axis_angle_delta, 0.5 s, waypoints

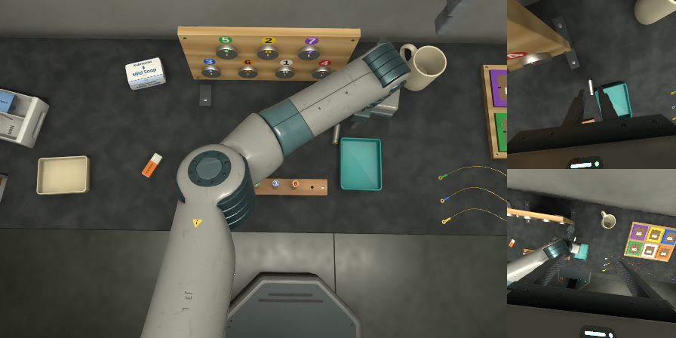R 699 -184 457, 0 0 -100, 0 -100 0, 128. L 681 -66 88, 0 0 -100, -16 -99 0, 30. Camera 395 142 928, 20 1 -98, 2 -100 0

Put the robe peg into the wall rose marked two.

right position: 0.0 0.0 0.0; rotation: -0.88 -0.26 -0.40 0.1
left position: 0.1 0.1 -7.3; rotation: 0.18 -0.09 -0.98 0.6
